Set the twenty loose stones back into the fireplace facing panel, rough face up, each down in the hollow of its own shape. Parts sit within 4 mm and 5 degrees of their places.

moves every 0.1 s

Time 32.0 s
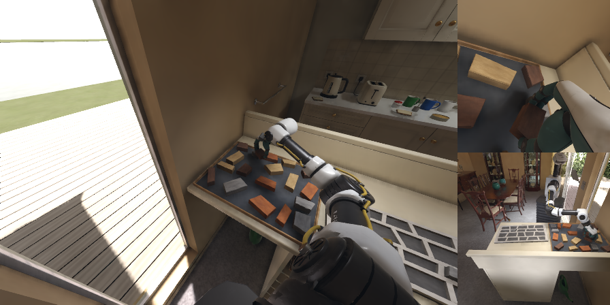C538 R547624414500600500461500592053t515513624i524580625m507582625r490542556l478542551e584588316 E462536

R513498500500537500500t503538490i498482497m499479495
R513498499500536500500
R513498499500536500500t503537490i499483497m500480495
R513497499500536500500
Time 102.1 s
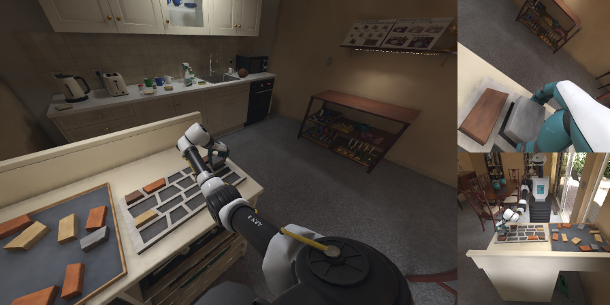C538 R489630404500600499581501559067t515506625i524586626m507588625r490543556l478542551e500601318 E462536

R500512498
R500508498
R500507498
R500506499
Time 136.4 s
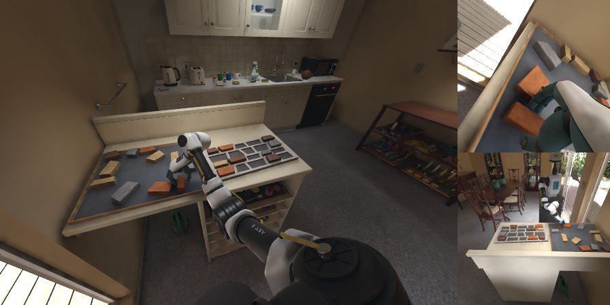C538 R448636372500600500402500480043t515518624i524576625m506576625r490540566l479539559e505611313 E462536

R500505498
R500501498
hold
hold
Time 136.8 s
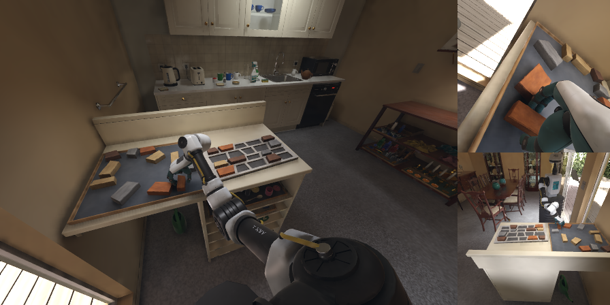C538 R448637372500600500402500480043t515518624i524576625m506576625r490540566l479539559e506611313 E462536

Rt500512500i500488500m500489500
hold
Rt500511500i500491500m500488500
Rt501509497i499498498m500498498r500500499
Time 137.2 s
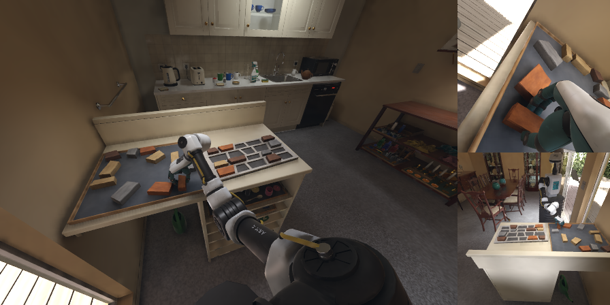C538 R448637372500600500402500480031t514523625i524568626m507569626r490540566l479539559e506611313 E462536

Rt503527491i498490496m499491495r500500497l500501498
Rt505541481i498482493m499484491l501500497
R500495499i498480494m499482492r500500497
R500491499t505540481i497476492m499479491r500500497l501501497
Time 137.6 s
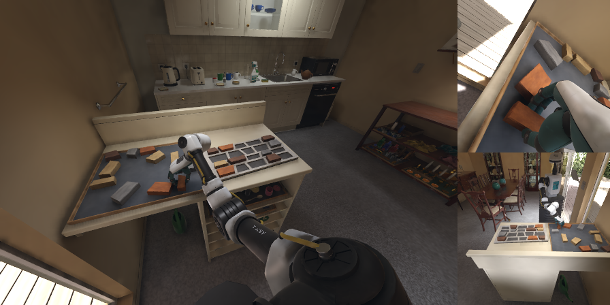C538 R448637372500600500402500480028t515527624i524570625m506570625r490540563l479539557e506611312 E462536

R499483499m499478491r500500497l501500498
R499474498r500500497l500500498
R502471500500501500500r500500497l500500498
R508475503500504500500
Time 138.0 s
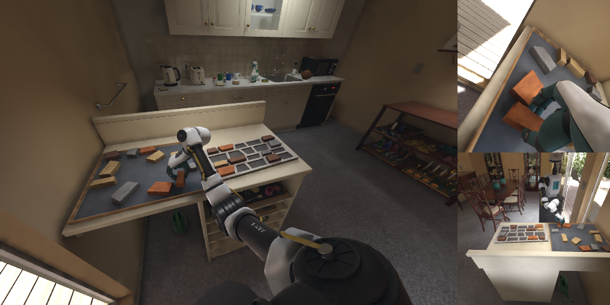C538 R449628372500600500402500481027t516527624i522569625m506569625r490540559l479540554e505609314 E462536

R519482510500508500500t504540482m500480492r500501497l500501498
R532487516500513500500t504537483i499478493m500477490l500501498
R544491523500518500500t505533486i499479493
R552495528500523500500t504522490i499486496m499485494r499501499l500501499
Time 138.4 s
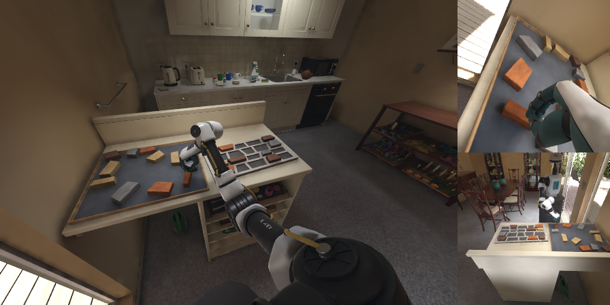C538 R462624380500600500400500500000t517550616i523556622m507554620r490541557l479541552e515609318 E462536

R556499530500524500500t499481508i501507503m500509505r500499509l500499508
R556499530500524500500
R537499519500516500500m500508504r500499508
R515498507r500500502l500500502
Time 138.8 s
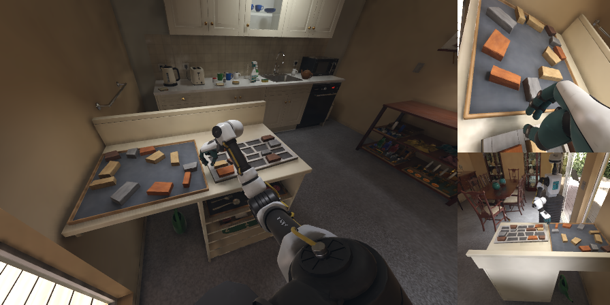C538 R479624390499600500404499527015t515532624i524562625m507562625r490540566l478539559e533610321 E462536

Rr500500501
hold
R497498495500497500500t500492500i500508500m500508500
R490498483500487500500t500480500i500520500m500520500
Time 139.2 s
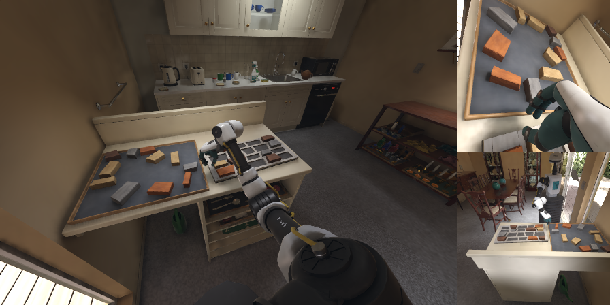C538 R479624389500600500403500525024t515528624i524566625m507566625r490540566l478539559e533610321 E462536

R481498471501477500500t500469500i500531500m500530500
R475498464501471500500t500474500i500526500m500525500
R477498467500473499500
R486498479500483499500
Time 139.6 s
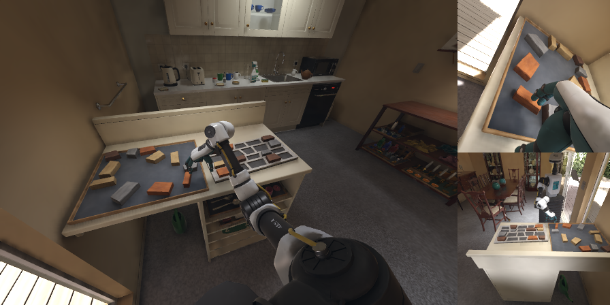C538 R470624377500600500401500489081t515499625i524595625m507594625r490540566l478539559e527611320 E462536

R495498492500494500500i500501500
R500498499
hold
hold
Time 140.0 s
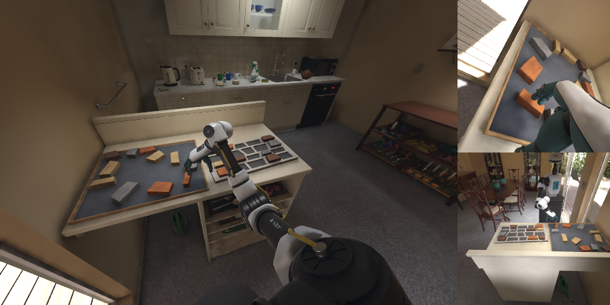C538 R470624376500600500401500487083t515498624i524596625m507595625r490540566l478539559e525611319 E462536

B503495505
B508483516
B516468530
B522456541
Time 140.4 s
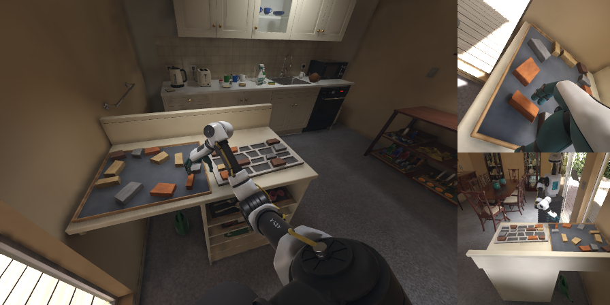C537 R471623378500600501401500487083t515498624i524596625m507595625r490540566l478539559e527611320 E462536

B526450547
B525452545
B522459539
B515472527
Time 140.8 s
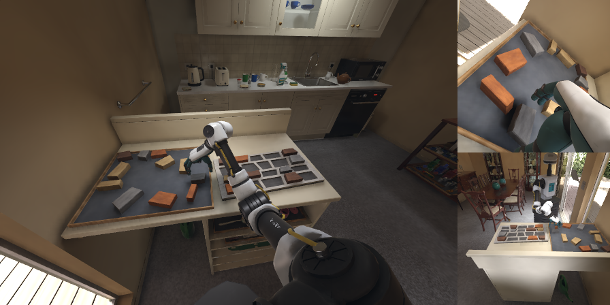C538 R469625376500600499401500487083t515498624i524596625m507595625r490540566l478539559e524611315 E462536

B506488513
hold
hold
hold
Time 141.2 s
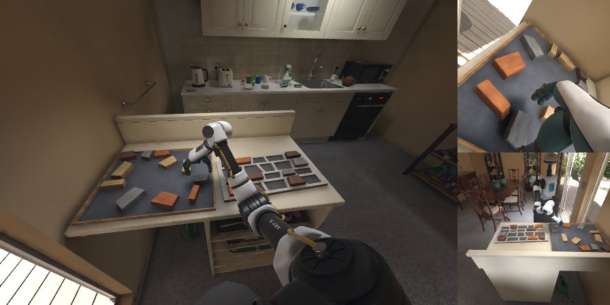C538 R470623376500600501401500487083t515498624i524596625m507595625r490540566l478539559e525611320 E462536

hold
hold
hold
hold
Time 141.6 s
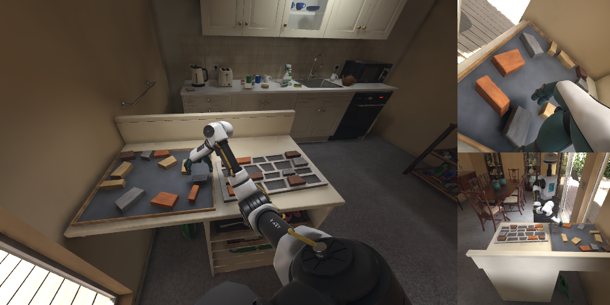C538 R470624376500600500401500487083t515498624i524596625m507595625r490540566l478539559e525611319 E462536

hold
hold
hold
R499503500
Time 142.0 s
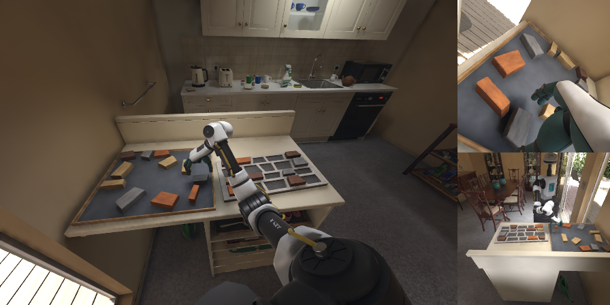C538 R470624377500600500401500487083t515498624i524596625m507595625r490540566l478539559e525611320 E462536

R498507501
R497513501
R497516500
R499518499
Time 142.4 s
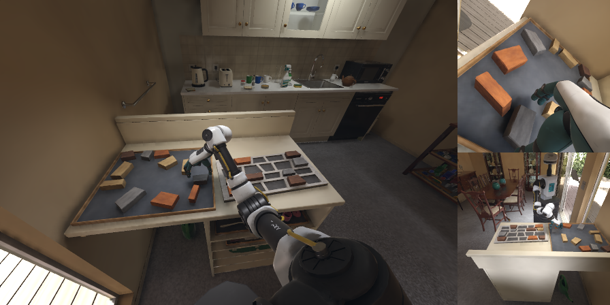C538 R469630377500600500401500487082t515498624i524596625m507595625r490540566l478539559e524612318 E462536

R500517499
R500514499
R500511499
hold
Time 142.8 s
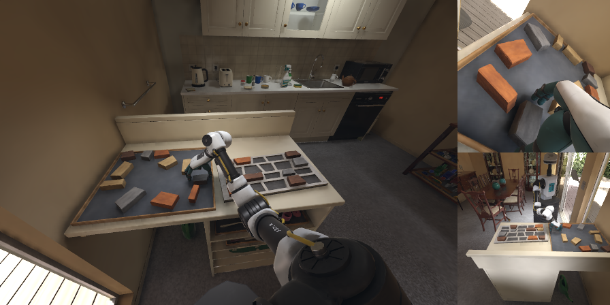C538 R469636377500600500401500487082t515498624i524596625m507595625r490540566l478539559e525614316 E462536

R500501498
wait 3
Rt500512500i500488500m500488500
hold
Rt500511500i500489500m500488500
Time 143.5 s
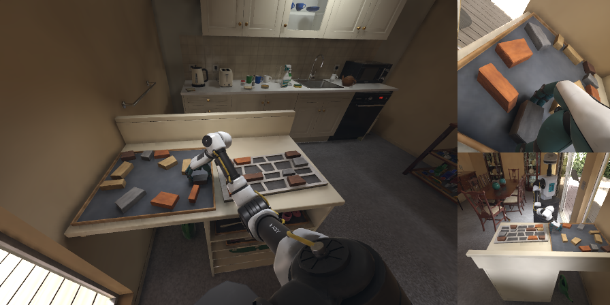C538 R469636377500600500401500487067t515505625i524587626m507588625r490540566l478539559e525614316 E462536

Rt500505500i499500500m500497499
Rt501524498i499493500m499489498r500500498l501500498
Rt502541493i499484499m499481496r500500497
R499496499t503545490i499480498m499478495l501500497
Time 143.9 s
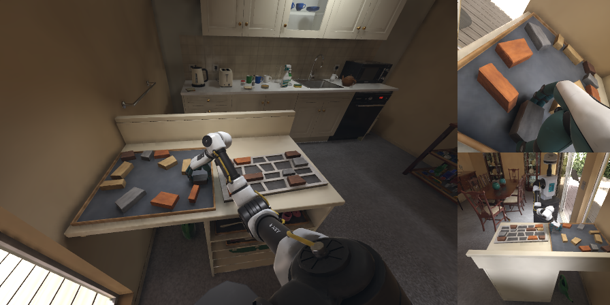C538 R469636377500600500401500487064t516508625i523585626m506587625r490540565l479540558e525614316 E462536

R499491499t503546488i499476497m500474494r500500497
R499483499r500500497l500500498
R500474498m499473494r500500497l500500498
R502471499500502500500t502543489i498478497m499475494r500500497l500500498
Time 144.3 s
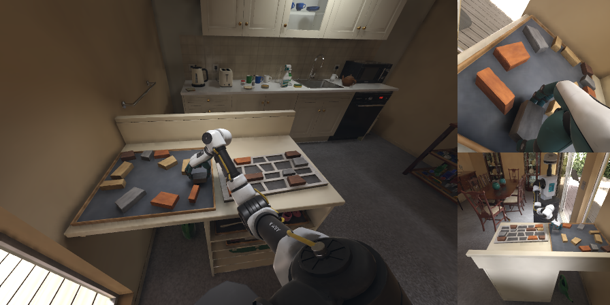C538 R469631377500600500401500487062t516509625i524585626m507587625r491540561l479540555e525613317 E462536

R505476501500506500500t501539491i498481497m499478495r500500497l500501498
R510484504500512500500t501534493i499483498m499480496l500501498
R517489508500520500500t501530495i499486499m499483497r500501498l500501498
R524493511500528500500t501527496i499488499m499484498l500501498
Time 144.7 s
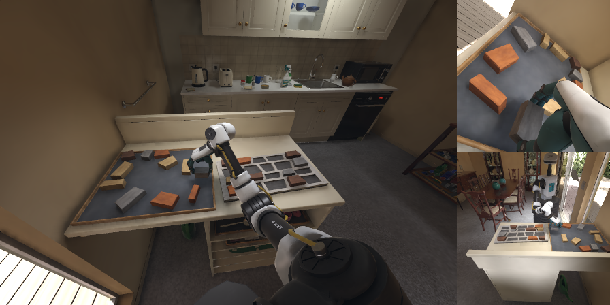C538 R473625379500600500400500502063t515508625i524584625m506587625r491540558l479541553e529612319 E462536

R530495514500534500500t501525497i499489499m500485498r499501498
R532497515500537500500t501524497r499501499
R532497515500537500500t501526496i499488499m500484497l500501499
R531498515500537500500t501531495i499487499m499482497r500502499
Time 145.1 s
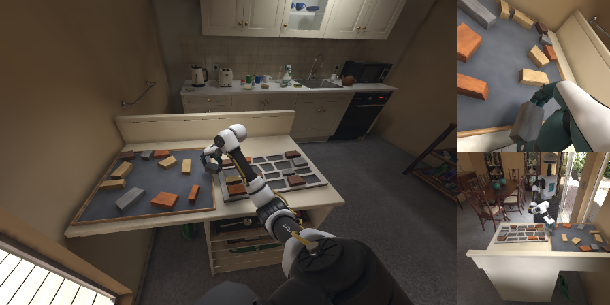C538 R485624386500600500413500549063t515508624i524584625m507587625r490541557l478542551e541615316 E462536

R531498515500538499500t501533495i499486499
R531498515500538499500t501534494i499485499m499481496
R532497515500538500500
R532497515500538500500
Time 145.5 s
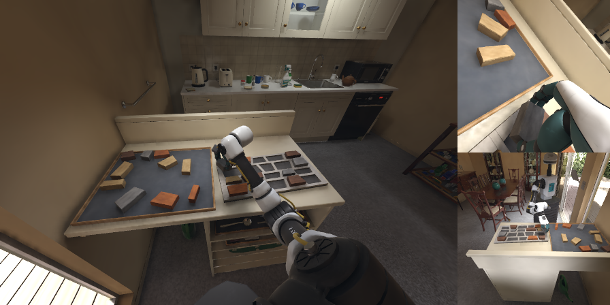C538 R497624392499600499448500586062t515508624i523584625m506587625r490543556l478542551e547616314 E462536

R532498515500538499500
R531498515500537499500
R531498515500537499500
R532498515500538499500t502533495i499486499
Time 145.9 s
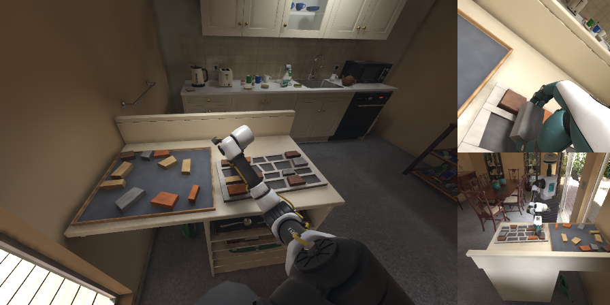C538 R510624399499600500498500600062t515508624i523584625m506587625r490543556l478542551e545616314 E462536

R532498515500538499500
R531497515500538499500t502532495m500482497
R531497515500538499500
R531498515500538500500
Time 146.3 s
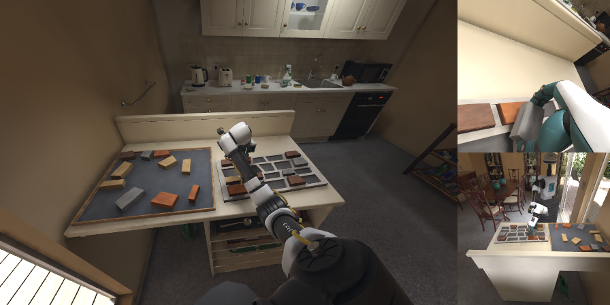C538 R523624406499600500548500588062t515508624i523584626m507587625r490543556l478542551e539613318 E462536

R532498515500538500500
R532498515500538499500
R532497515500538499500t501531495i499487499
R529497514500535500500
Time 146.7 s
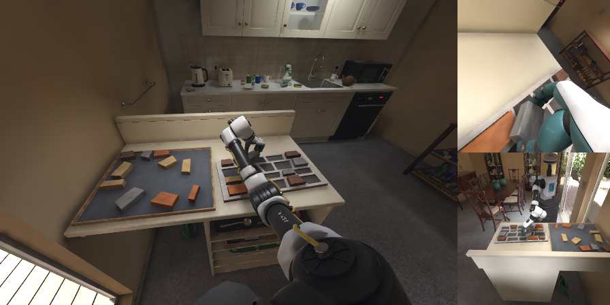C538 R536624413500600500585500552062t515508624i523584626m507587625r490543556l478542551e533604325 E462536

R527497512500532500500
R521497509500526500500
R514497505500517499500
R507497502500509499500
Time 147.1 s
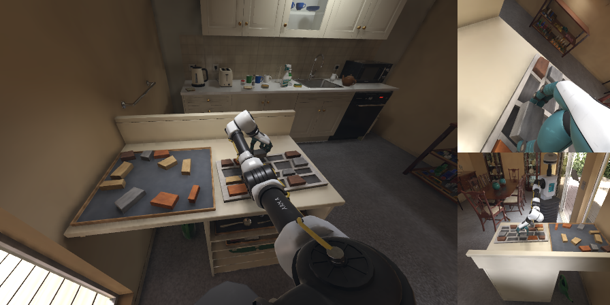C538 R545624417499600500598501518062t515508624i523584626m507587626r490543556l478542551e527591332 E462536

R503497499
hold
hold
hold
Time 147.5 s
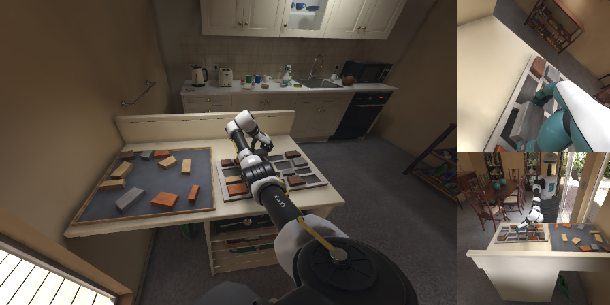C538 R546624418500600500599500515062t515508624i523584626m507587626r490543556l478542551e527589333 E462536

R502500499500501500500
R503505500t502530496
R503510500
R501514499
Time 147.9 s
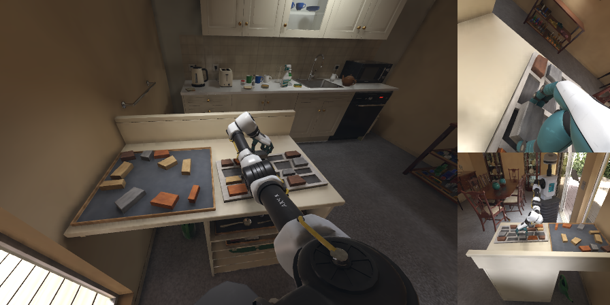C538 R547628418500600500599500514062t515508625i523584626m507586626r490543556l478542551e526589334 E462536

R500514498t502532495
R500511498t502534494i499486499m499482496
R500508497t502535494i499485499m499481496
R500507497
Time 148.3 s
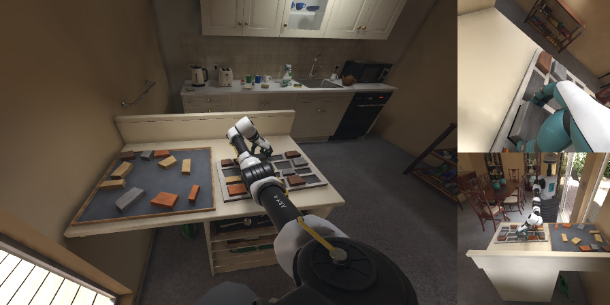C538 R547633418500600500599500514062t515508625i523584626m506586625r490543556l478542551e526590333 E462536

R500507497
R500505498t502536493i499485498
R500502498
hold
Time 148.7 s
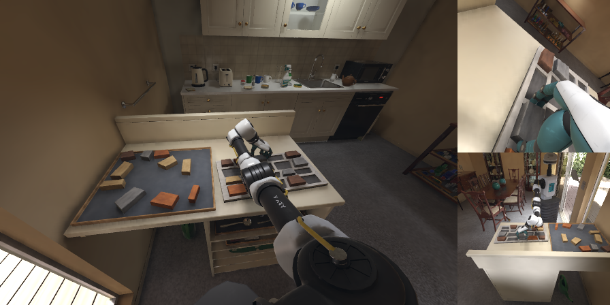C538 R547635419500600500599500514062t515508625i523584625m506586625r490543556l478542551e526590333 E462536

hold
R500499497t501518499i500492500m500490499
Rt500499500i500499500m500499500
Rt500498500i500502500m500502500
Rt500496500i500504500m500504500
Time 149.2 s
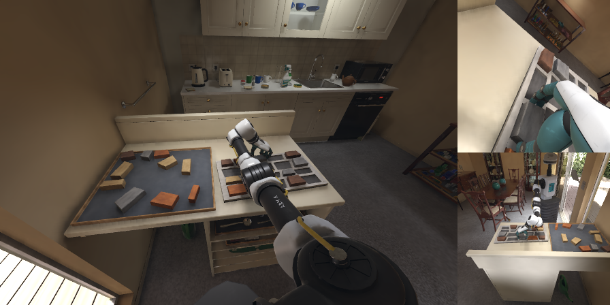C538 R547636418500600500599500514066t516505625i524585626m507587625r490543556l478542551e526590333 E462536

Rt500494500i500508500m500507500r500499502l500499501
Rt499494500m500507500r500497503l501498505
R499498498i500504500m500502500r500498506l500498503
Rt499495499r500499504l501498505
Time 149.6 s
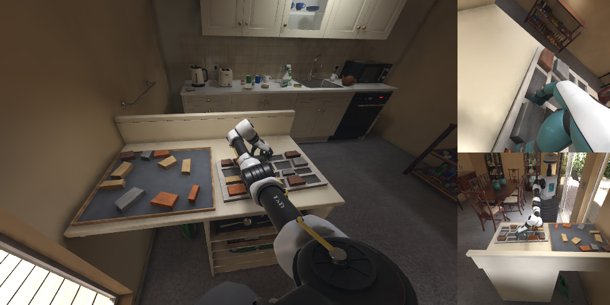C538 R547636418500600500599500514075t515503625i524592626m507594625r490540559l478540554e526590333 E462536

R499495498m500498500r500500503l500499504
R499490498t499495499r500500502l501499504
R499483499r500500502l500500502
R499476499r500500502l500500502
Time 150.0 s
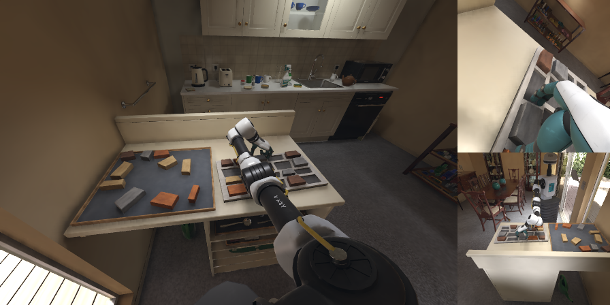C538 R547633418500600500599500514077t514501624i524592626m507593625r490540563l479539558e526589333 E462536

R501474499500499500500t500486498i500508500m500509500r500500502l500500501
R503477499498497500500t501491500r500500502
R505483501496493499500t501495500i500508500r500500502
R507488503493487498500
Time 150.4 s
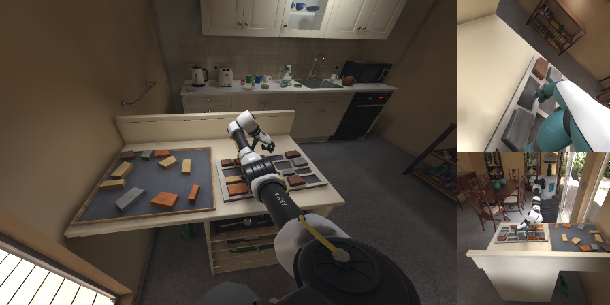C538 R547625419500600497598500519096t515489624i524601626m507601626r490540565l478539559e526586335 E462536

R506491503491482497500
R502495500489479496500
R495497495488478495500
R488498490488477494500
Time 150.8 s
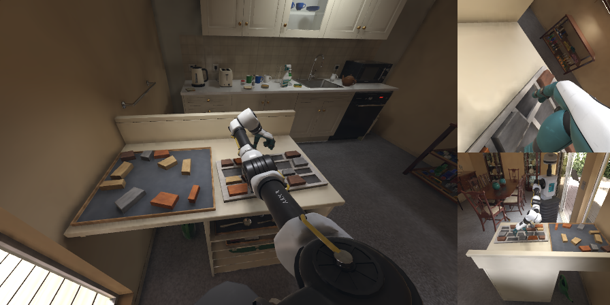C538 R549623419508598484590500544095t515492624i524602626m507601625r490540566l478539559e526585335 E462536

R482498484488477493500
R475499478489476492500
R467499473490476491500
R461499468491476490500
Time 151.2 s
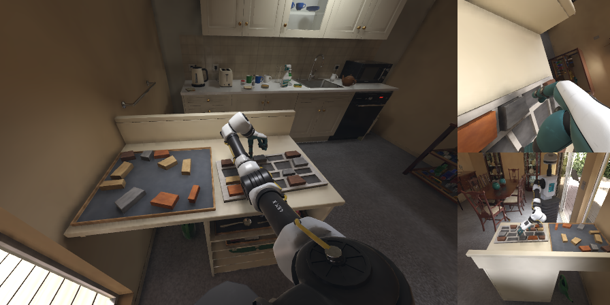C538 R540623412526593475571500571095t515492624i524602626m507601625r490540566l478539559e525597329 E462536

R453499462491477490500
R447500456491477489500
R443500454493478489500
R445500454494480489500
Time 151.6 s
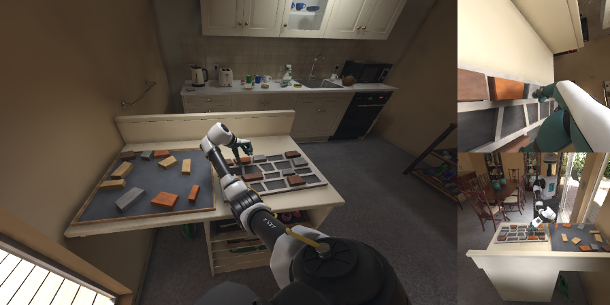C538 R521623396547585477545500589095t515492624i524602626m507601625r490540566l478539559e516611317 E462536

R454499461496485492500
R467499472497490494500
R481499484498494497500
R492499493
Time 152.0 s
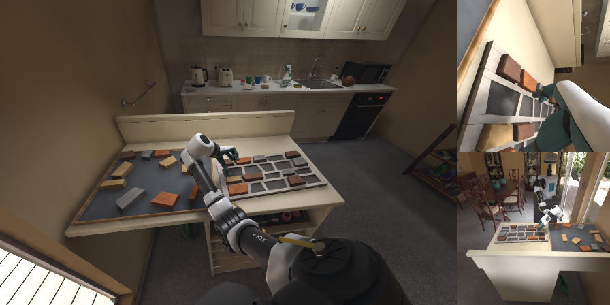C538 R508623385559579482529500596095t515492624i524602626m507601625r490540566l478539559e507617307 E462536

hold
hold
hold
B500501501
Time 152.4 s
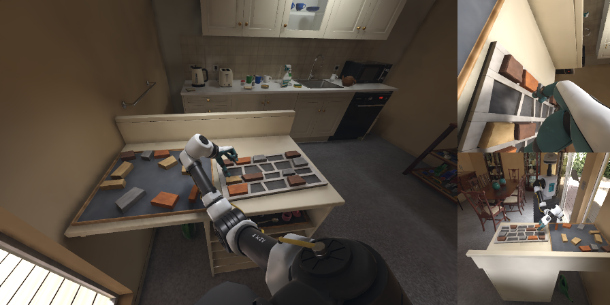C538 R507623384558579482529501596095t515492624i524602626m507601625r490540566l478539559e506617307 E462536

B498508507
B493520519
B488534532
B485543540
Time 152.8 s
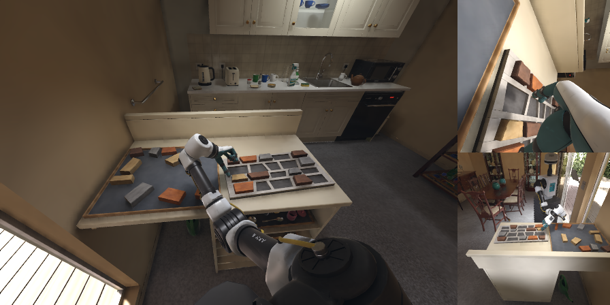C538 R506624383558579481529501596095t515492624i524602626m507601625r490540566l478539559e504616304 E462536

B484546543
B484543541
B487535533
B492522521
